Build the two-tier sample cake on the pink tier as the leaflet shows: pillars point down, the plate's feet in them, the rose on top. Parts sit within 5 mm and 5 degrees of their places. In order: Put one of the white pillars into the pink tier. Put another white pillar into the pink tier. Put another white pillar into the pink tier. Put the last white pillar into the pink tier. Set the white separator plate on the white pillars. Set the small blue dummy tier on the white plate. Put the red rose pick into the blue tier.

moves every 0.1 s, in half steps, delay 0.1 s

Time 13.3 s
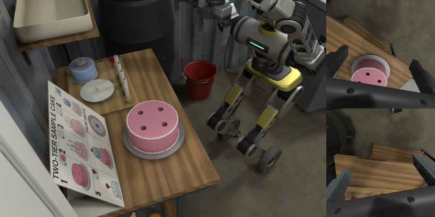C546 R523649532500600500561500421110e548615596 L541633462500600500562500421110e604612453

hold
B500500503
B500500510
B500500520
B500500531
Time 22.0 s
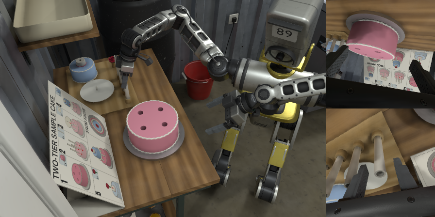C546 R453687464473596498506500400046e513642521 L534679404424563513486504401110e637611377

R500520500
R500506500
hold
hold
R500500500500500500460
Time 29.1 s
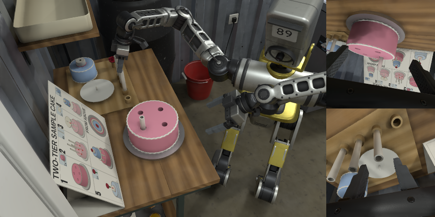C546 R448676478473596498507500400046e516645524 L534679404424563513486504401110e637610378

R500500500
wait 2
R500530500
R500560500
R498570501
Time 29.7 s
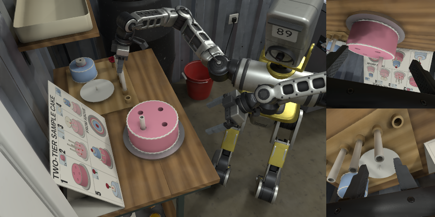C546 R448678478473596498507500400046e516645524 L534679404424563513486504401110e637610378

R498562501
R500538500
hold
hold
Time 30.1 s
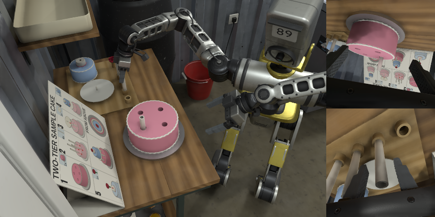C546 R448691478473596498507500400046e517648526 L534679404424563513486504401110e637610378

hold
R500500500500500500460
R500500500500500500460
R500500500500500500465
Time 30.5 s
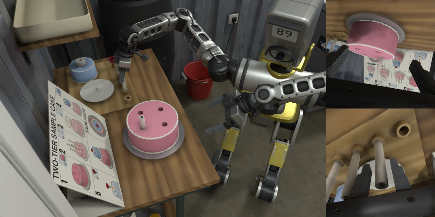C546 R448691478472596498507500400020e517648526 L534679404424563513486504401110e637610378

hold
R500496500
R500472500
R500444500
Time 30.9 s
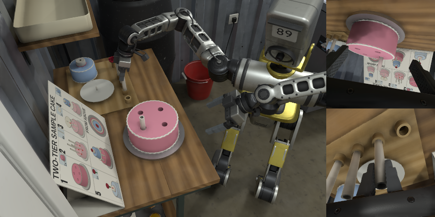C546 R448690478473596498507500400017e517648526 L534679404424563513486504401110e637610378

R503416496
R508400489
R518400474
R530410456
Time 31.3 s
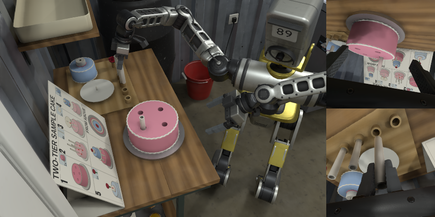C546 R449671477473596498507500400017e516644523 L534679404424563513486504401110e637610378

R543432434
R553456419
R559480409
R561494408
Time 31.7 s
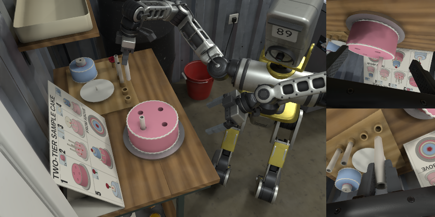C546 R459658462472596499506500400017e513636517 L534679404424563513486504401110e637610378

R562500406
R562502406
R562502406
R563502407
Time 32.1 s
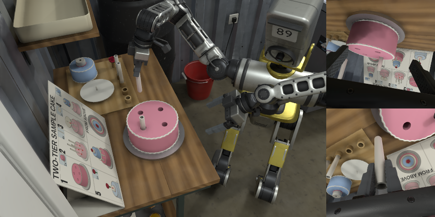C546 R472658442472596499507501400017e510629509 L534679404424563513486504401110e637610378

R562502406e507446439
R562502406e502452430
R562506406e483472425
R558512412e478482425
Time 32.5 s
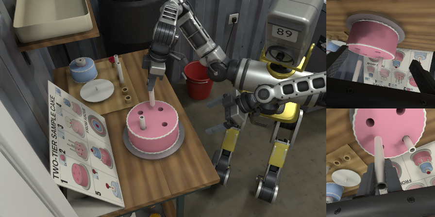C546 R485658422472596499506501400017e510618495 L534679404424563513486504401110e637610378

R546524431e480492440
R531530453e480502461
R514522476e486506480
R504510491e493504492
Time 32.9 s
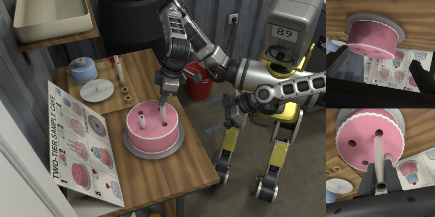C546 R494663409472596499507501400017e506616482 L534679404424563513486504401110e637610378

hold
R500500500
R500500500
hold
R500504500
R500520500
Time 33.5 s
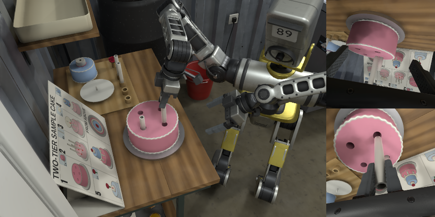C546 R494664408473596498507500400017e505617481 L534679404424563513486504401110e637610378

R500540500
R500554500
R500560500
R500562500
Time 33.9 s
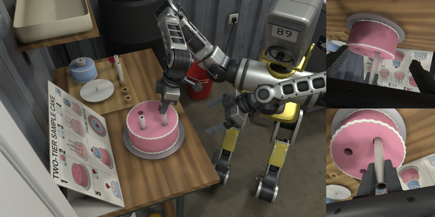C546 R494673408472596498507500400017e503618481 L534679404424563513486504401110e637610378

R500558500
R500550500
R500540500
R500524500
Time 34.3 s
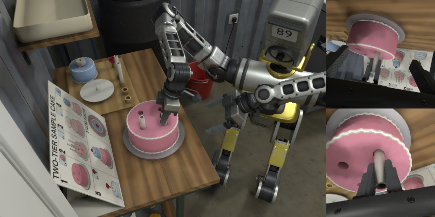C546 R494685408473596498507500400017e500621480 L534679404424563513486504401110e637610378

hold
hold
R500500500
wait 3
R500500500500500500529
hold
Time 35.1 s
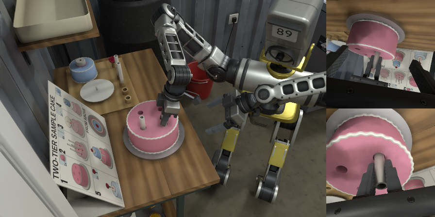C546 R494686408472596498507500400017e499622480 L534679404424563513486504401110e637610378

hold
hold
R500498500
R500480500
R500454500
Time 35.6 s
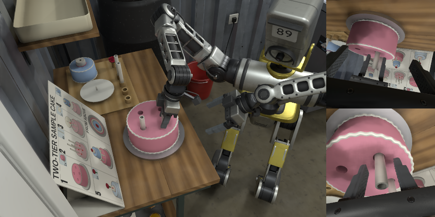C546 R494686408472596498507500400046e499622480 L534679404424563513486504401110e637610378

R497434506
R492428514
R480444534
R466470558
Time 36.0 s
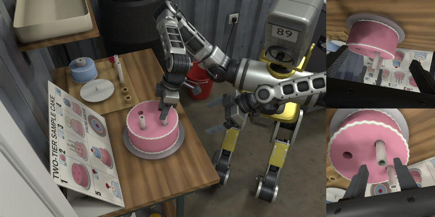C546 R494674410472596498507500400046e502620483 L534679404424563513486504401110e637610378

R452490578
R446498588e488564576
R445502590e512546578
R444504591e533530575
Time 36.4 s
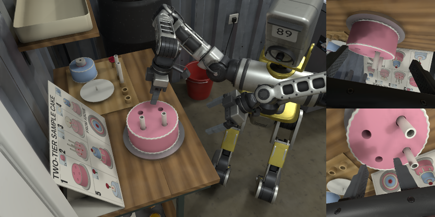C546 R484670425473596498507499400046e499631497 L534679404424563513486504401110e637610378

R443502594e535532570
R443502594e538528563
R443502594e550510557
R443502594e550506548
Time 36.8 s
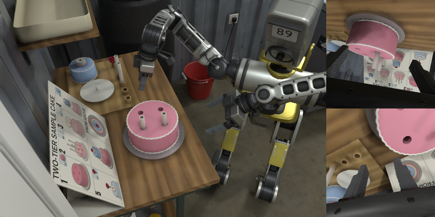C546 R472670445473596497507499400046e506638512 L534679404424563513486504401110e637610378

R443500594
R443502594
R443504594
R443506594
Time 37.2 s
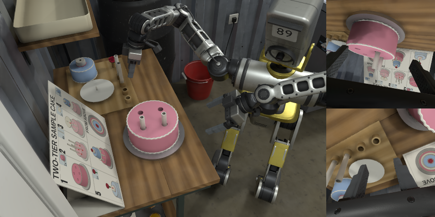C546 R461670464473596497507499400046e515641522 L534679404424563513486504401110e637610378

R443512594
R444518591e508524514
R452520578e501526511
R464520559
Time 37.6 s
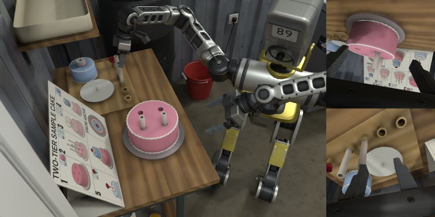C546 R449673484473596497507499400046e518646526 L534679404424563513486504401110e637610378

R478514535
R491506517
hold
R499500503
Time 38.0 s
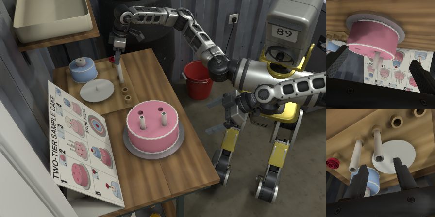C546 R444676492473596498507500400046e518648527 L534679404424563513486504401110e637610378

hold
hold
R499530498
R499560498
R497572499
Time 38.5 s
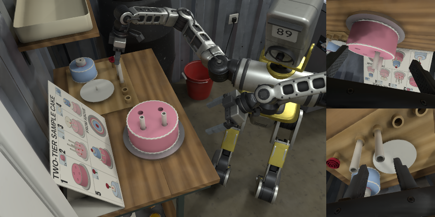C546 R444678493472596498507500400046e518649527 L534679404424563513486504401110e637610378

R499562498
R500538500
hold
hold
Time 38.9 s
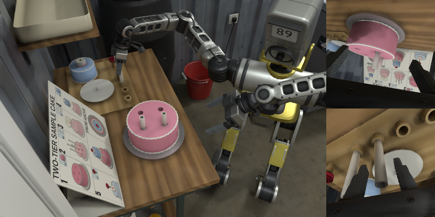C546 R443691493472596498507500400046e520652529 L534679404424563513486504401110e637610378

hold
R500500500500500500460
R500500500500500500460
R500500500500500500472
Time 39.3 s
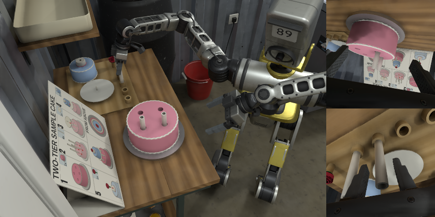C546 R443691493472596498507500400028e520653529 L534679404424563513486504401110e637610378

hold
R500484500
R500458500
R501428497
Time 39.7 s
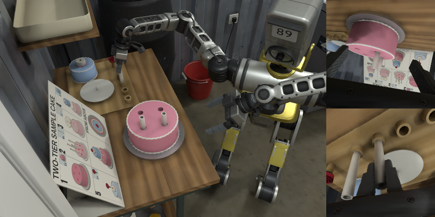C546 R443690493472596498507500400017e520652529 L534679404424563513486504401110e637610378

R502404492e483474482
R508396477
R516402459
R527422434
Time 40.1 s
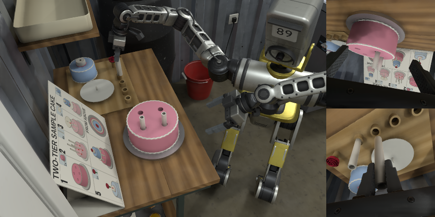C546 R444671491472596498507500400017e517646525 L534679404424563513486504401110e637610378

R535448416e490456469
R539472402e497452470
R542488396e493458467
R542498396
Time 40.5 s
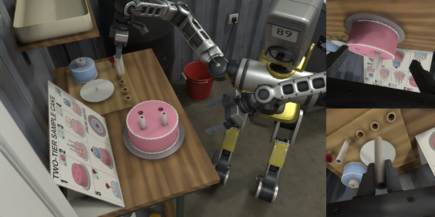C546 R451659474472596499507501400017e514637518 L534679404424563513486504401110e637610378

R541502394
R543502393
R543502393
R542504396
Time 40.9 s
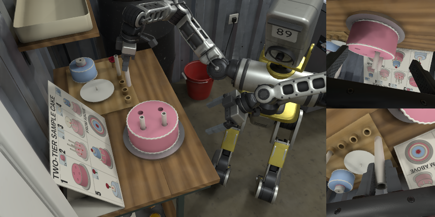C546 R460658451472596499506501400017e510630510 L534679404424563513486504401110e637610378

R542508396
R537516408
R527528434
R515528462
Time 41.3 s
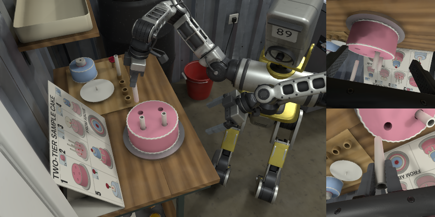C546 R469660430472596499506501400017e507622497 L534679404424563513486504401110e637610378

R506516483
hold
R499500498
hold
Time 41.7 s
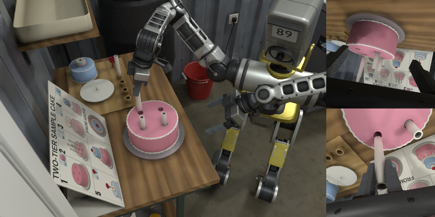C546 R471664424472596498507500400017e506621494 L534679404424563513486504401110e637610378

hold
hold
R500522500
R502542499
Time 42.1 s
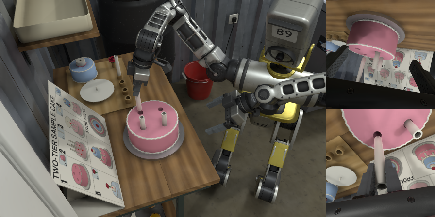C546 R471664424472596498507500400017e506621494 L534679404424563513486504401110e637610378

R500556500
R500558500
R500560500
R500558500
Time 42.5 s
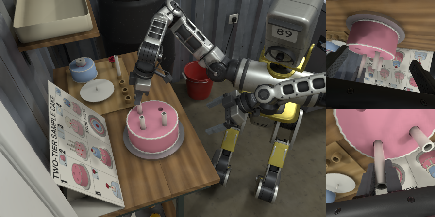C546 R471676424472596498507500400017e503625495 L534679404424563513486504401110e637610378

R500552500
R500540500
R500522500
hold
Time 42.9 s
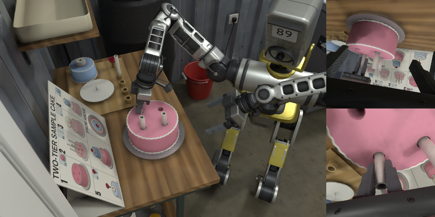C546 R471686424472596498507500400017e500629496 L534679404424563513486504401110e637610378

hold
R500502500500502500529
hold
hold
hold
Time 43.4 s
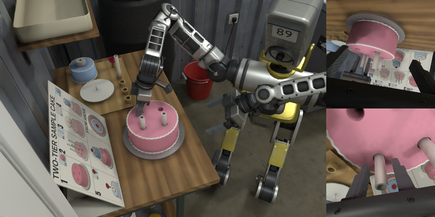C546 R471687424472596498506500400046e500629496 L534679404424563513486504401110e637610378

R501486502
R500460500
R497436504
R495426512
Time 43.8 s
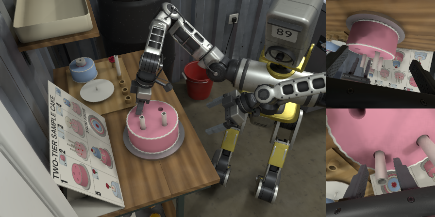C546 R471683424472596498506500400046e501628496 L534679404424563513486504401110e637610378

R488438532
R478462558
R467484580
R463498594e522536563
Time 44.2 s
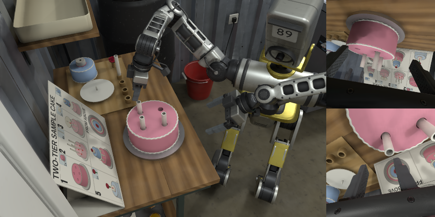C546 R468670431472596498506500400046e504628501 L534679404424563513486504401110e637611378

R460502600e530532561
R459502603e534528557
R459502603502500499500e535524549
R459502603
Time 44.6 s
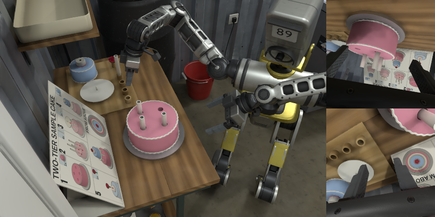C546 R460670452472596498506499400046e510635514 L534679404424563513486504401110e637611378

R459502603
R459502603
R459504603
R459506603
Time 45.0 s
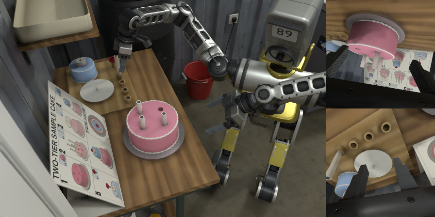C546 R452670474473596498506499400046e517640522 L534679404424563513486504401110e637610378

R461510602
R460516600
R463520590
R471522571
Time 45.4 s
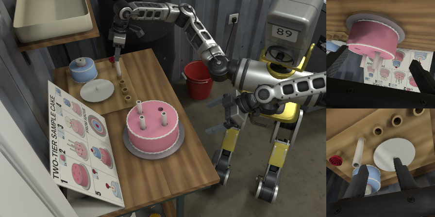C546 R443673496473596498506499400046e520644526 L534679404424563513486504401110e637610378

R483516547
R491508521
R497502506
hold
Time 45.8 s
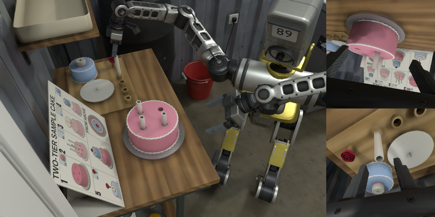C546 R439676507473596498506500400046e520646527 L534679404424563513486504401110e637610378

hold
hold
R499530498
R499560498
R499570498
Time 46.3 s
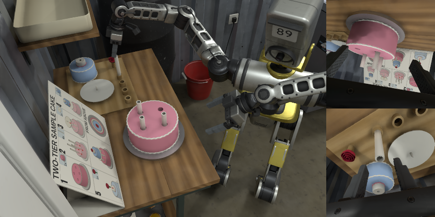C546 R439678507473596498506500400046e520647527 L534679404424563513486504401110e637610378

R500562500
R500538500
hold
hold
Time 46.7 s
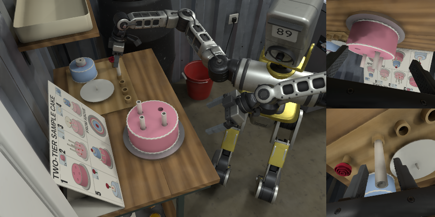C546 R438691507473596498506500400046e521651529 L534679404424563513486504401110e637610378

hold
R500500500500500500460
R500500500500500500460
R500500500500500500462
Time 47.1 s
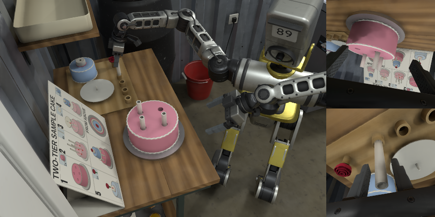C546 R439691507473596498506500400022e521651529 L534679404424563513486504401110e637610378

hold
R500486500
R500460500
R503430496
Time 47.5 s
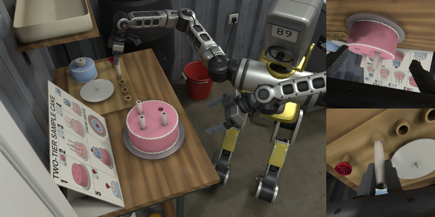C546 R439689507473596498506500400017e521651529 L534679404424563513486504401110e637610378

R503406494
R511398482
R523404467
R535422448
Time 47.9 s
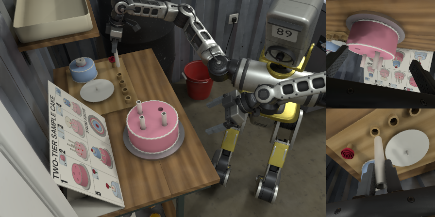C546 R440669504473596498506500400017e520643525 L534679404424563513486504401110e637610378

R548444430
R554468417
R558486412
R561496408
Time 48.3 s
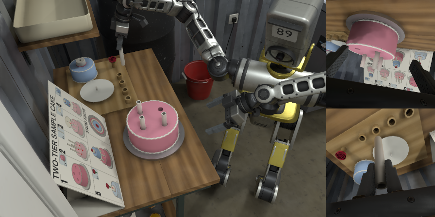C546 R451658488472596499506500400017e522636523 L534679404424563513486504401110e637610378

R563500407
R563502407
R561502408
R560500407
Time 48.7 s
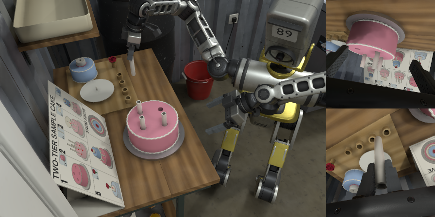C546 R464658469472596499506501400017e523632521 L534679404424563513486504401110e637610378

R562500406e466490473
R562502406e462490466
R561502408e475472456
R560504407e476468449
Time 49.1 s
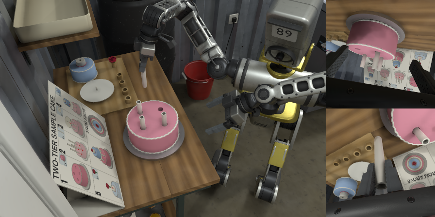C546 R477658449472596499506501400017e518628515 L534679404424563513486504401110e637610378

R560508407e471470445
R552518420e479474450
R538528444e482486464
R523526467e479502480
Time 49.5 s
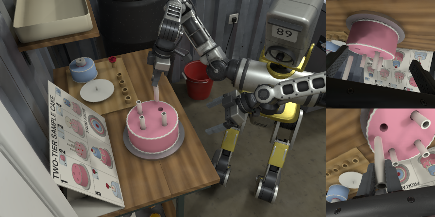C546 R489661431472596499506501400017e513621503 L534679404424563513486504401110e637610378

R509516483e478510489
R501506493e486510496
Re493506499
R500500500
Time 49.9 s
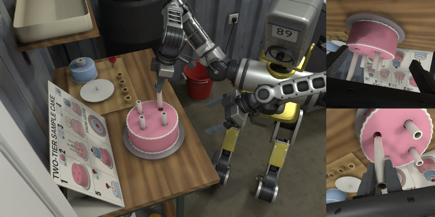C546 R490664428473596498506500400017e509622500 L534679404424563513486504401110e637610378

hold
hold
R500520500
R500542500
R500556500
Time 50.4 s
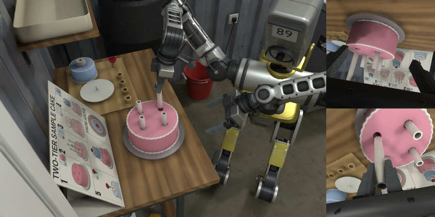C546 R491665428473596498506500400017e509623500 L534679404424563513486504401110e637610378

R500558500
R500560500
R500558500
R500550500
